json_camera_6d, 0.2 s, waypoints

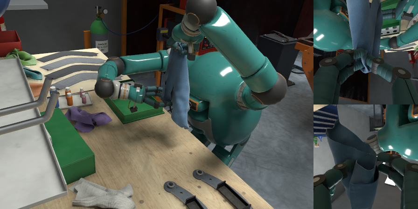R 40 -19 975, 98 17 13, -2 -52 85, 41, tips 0 -29 145, 12 29 146, -12 30 146. L 75 -176 830, -11 19 97, -99 -1 -11, 0, tips 0 6 143, 12 -9 146, -12 -9 145. Base. Camera 654, 7 -86 -51
{"right": {"position": [0.040, -0.019, 0.975], "rotation": [-0.211, 0.837, 0.505, -0.022, -0.520, 0.854], "gripper": 0.041, "thumb": [0.000, -0.029, 0.145], "index": [0.012, 0.029, 0.146], "middle": [-0.012, 0.030, 0.146]}, "left": {"position": [0.075, -0.176, 0.830], "rotation": [0.008, 0.981, -0.193, -0.993, -0.014, -0.114], "gripper": 0.000, "thumb": [0.000, 0.006, 0.143], "index": [0.012, -0.009, 0.146], "middle": [-0.012, -0.009, 0.145]}, "base": [0.000, 0.000, 0.000]}

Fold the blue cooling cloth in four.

{"right": {"position": [0.040, -0.019, 0.976], "rotation": [-0.217, 0.837, 0.503, -0.022, -0.519, 0.854], "gripper": 0.017, "thumb": [0.000, -0.014, 0.141], "index": [0.012, 0.017, 0.144], "middle": [-0.012, 0.018, 0.144]}, "left": {"position": [0.075, -0.176, 0.829], "rotation": [0.008, 0.981, -0.193, -0.993, -0.014, -0.114], "gripper": 0.001, "thumb": [0.000, -0.002, 0.139], "index": [0.012, -0.003, 0.143], "middle": [-0.012, -0.003, 0.143]}, "base": [0.000, 0.000, 0.000]}
